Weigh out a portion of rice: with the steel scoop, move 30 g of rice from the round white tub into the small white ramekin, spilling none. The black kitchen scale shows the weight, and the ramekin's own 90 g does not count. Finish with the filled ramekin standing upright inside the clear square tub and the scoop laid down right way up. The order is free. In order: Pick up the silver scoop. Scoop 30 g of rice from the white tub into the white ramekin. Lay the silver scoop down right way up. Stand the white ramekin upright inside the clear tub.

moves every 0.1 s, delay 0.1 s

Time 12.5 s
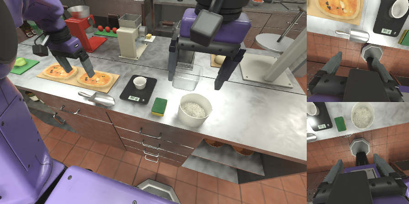C552 R525551303500600500596500472094e586514248 L429580347500600500596500472094e461507271

hold
R500497500 L500497500
R500491500e500491500 L500491500e500491500
R500482500e500482500 L500482500e500482500
R500474499e499475500 L500473499e500475499
R500470499e498474499 L500470499e499475499
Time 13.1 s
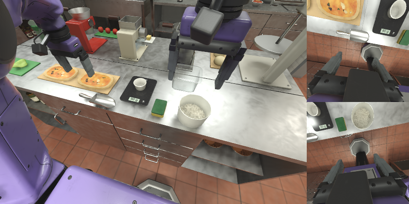C552 R525550303500600500596500472094e585515248 L429579347500600500596500472094e461509271

R500472500e498475499 L500472500e499476499
R500475500e499476500 L500475500e500476500
R500477500e501476501 L500477500e500476500
R500481500e503477501 L500481500e501476501
R500488500e503483501 L500488500e501482502
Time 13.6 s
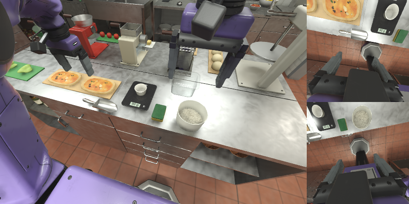C552 R525549303500600500596500472094e585515248 L429578347500600500596500472094e461508271

hold
hold
hold
hold
hold
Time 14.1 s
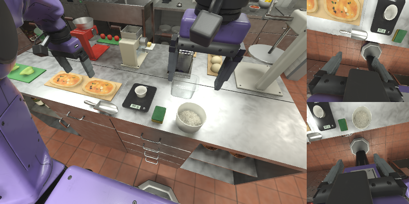C552 R525551303500600500596500472094e586514248 L429580347500600500596500472094e461507271

hold
L501501500499501500500
L502506499498503500500
L504513499495506499500e491500507
L507521498492510498500e485501512
R500500500 L510528497488515496500e478502518
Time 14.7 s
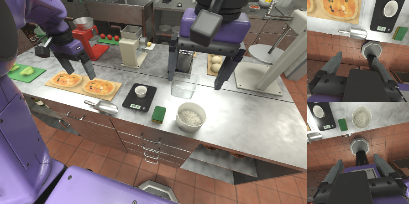C552 R525551303500600500596500472094e585514249 L430584347501600495594497465094e458508274

L512534495486520495500e474504523
L515538494484524493500e469506527
L518540492484527491500e464510529
L520541491484530489500e459514531
L521540492486532486500e455519531
